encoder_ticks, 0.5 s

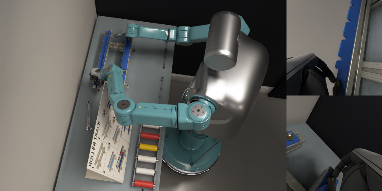R joints 49 3 -32 65 -14 -102 86, 590 -215 859, 0 0 -100, 39 -92 0, 4, tips 18 33 106, 19 59 108, 6 45 63. L joints 85 23 -106 77 39 -56 58, 617 150 863, 8 30 -95, -97 26 -1, 4, tips 18 -33 106, 18 -58 108, 7 -45 62. Torso joints 329. Base. Camera 110 751 2365, 15 -39 -91, -90 -43 4
2608,2086,1689,2790,1890,891,3029,4,18,33,106,19,59,108,6,45,63,3011,2306,837,2923,2488,1405,2712,4,18,-33,106,18,-58,108,7,-45,62,329,0,0,2048

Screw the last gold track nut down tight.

2525,2316,1645,3028,2224,1201,2495,9,18,29,106,19,62,108,6,45,64,2945,2240,966,2832,2498,1170,3167,9,18,-30,106,18,-63,108,7,-44,67,327,0,0,2048
